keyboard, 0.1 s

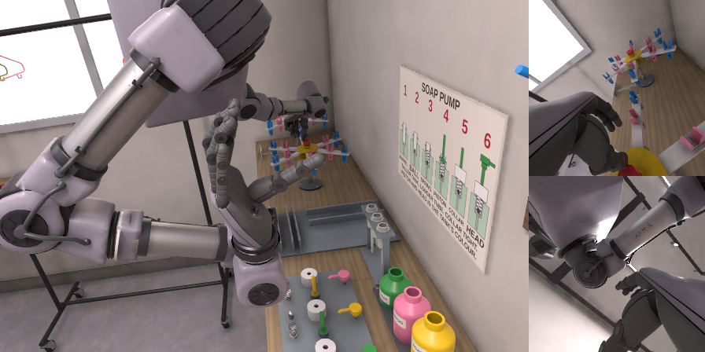R -9 155 413, 65 -75 -12, -76 -65 -7, 96, tips 15 -12 123, 26 105 124, 5 106 125, -16 106 122, -40 102 103. L 71 545 1437, 0 100 0, 49 0 -87, 39, tips 10 -20 124, 23 -74 125, 5 -74 125, -11 -40 66, -27 -38 60. Base. Camera 747, -6 44 90, 99 14 0

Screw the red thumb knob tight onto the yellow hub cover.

L> d4 s7 z15
